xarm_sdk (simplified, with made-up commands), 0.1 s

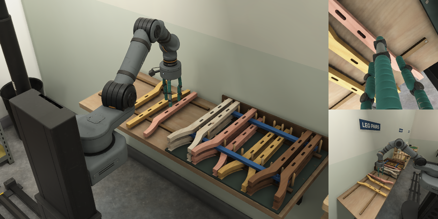R 625 144 101, -1 0 -100, 2 -100 0, 57. Base. Camera -531 -949 1159, 58 58 -57, 68 -73 -5
arm.set_servo_cartesian([625.2, 144.0, 101.0, 179.8, 0.4, 1.2])
arm.set_gripper_position(378)
base.move(0.0, 0.0, 0.0)

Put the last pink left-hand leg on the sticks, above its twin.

arm.set_servo_cartesian([625.4, 152.4, 82.4, 180.1, 0.1, 1.2])
